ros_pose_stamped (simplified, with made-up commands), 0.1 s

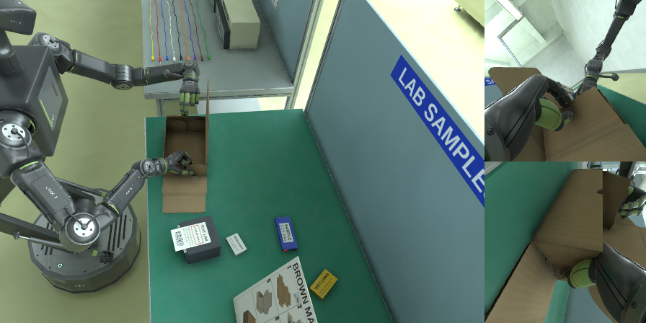R 541 -99 27, 77 -9 -63, 16 99 5, 0, tips 9 39 123, 24 50 126, 7 51 124, -10 43 56, -22 42 51. L 525 105 138, -6 -74 -66, 5 66 -75, 10, tips 16 -38 121, 22 -62 123, 6 -63 123, -10 -40 63, -21 -39 57. Base. Camera 532 -945 1117, 15 62 -77, 99 -12 10
right_pose: {position: {x: 0.5415, y: -0.0991, z: 0.0266}, orientation: {x: 0.083, y: 0.900, z: -0.011, w: 0.428}}
right_gripper: {position: 0.0000}
right_thumb: {thumb_x: 0.0092, thumb_y: 0.0395, thumb_z: 0.1234}
right_index: {index_x: 0.0238, index_y: 0.0501, index_z: 0.1256}
right_middle: {middle_x: 0.0065, middle_y: 0.0511, middle_z: 0.1239}
right_ring: {ring_x: -0.0098, ring_y: 0.0431, ring_z: 0.0561}
right_little: {little_x: -0.0216, little_y: 0.0418, little_z: 0.0506}
left_pose: {position: {x: 0.5245, y: 0.1048, z: 0.1380}, orientation: {x: -0.037, y: -0.911, z: 0.409, w: 0.018}}
left_gripper: {position: 0.0099}
left_thumb: {thumb_x: 0.0164, thumb_y: -0.0380, thumb_z: 0.1209}
left_index: {index_x: 0.0224, index_y: -0.0624, index_z: 0.1232}
left_middle: {middle_x: 0.0063, middle_y: -0.0634, middle_z: 0.1227}
left_ring: {ring_x: -0.0097, ring_y: -0.0398, ring_z: 0.0628}
left_little: {little_x: -0.0212, little_y: -0.0389, little_z: 0.0572}
base: {forward: 0.0000, left: 0.0000, turn_left: 0.000}

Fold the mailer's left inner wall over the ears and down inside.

right_pose: {position: {x: 0.5403, y: -0.1008, z: 0.0138}, orientation: {x: 0.080, y: 0.900, z: -0.019, w: 0.429}}
right_thumb: {thumb_x: 0.0211, thumb_y: 0.0817, thumb_z: 0.0976}
right_index: {index_x: 0.0167, index_y: 0.0275, index_z: 0.1137}
right_middle: {middle_x: 0.0044, middle_y: 0.0344, middle_z: 0.1130}
right_ring: {ring_x: -0.0100, ring_y: 0.0427, ring_z: 0.0560}
right_little: {little_x: -0.0212, little_y: 0.0418, little_z: 0.0505}
left_pose: {position: {x: 0.5250, y: 0.1048, z: 0.1370}, orientation: {x: -0.037, y: -0.911, z: 0.411, w: 0.018}}
left_gripper: {position: 0.0378}
left_thumb: {thumb_x: 0.0153, thumb_y: -0.0204, thumb_z: 0.1250}
left_index: {index_x: 0.0237, index_y: -0.0731, index_z: 0.1257}
left_middle: {middle_x: 0.0065, middle_y: -0.0727, middle_z: 0.1256}
left_ring: {ring_x: -0.0097, ring_y: -0.0405, ring_z: 0.0650}
left_little: {little_x: -0.0210, little_y: -0.0386, little_z: 0.0593}
base: {forward: 0.0000, left: 0.0001, turn_left: 0.000}
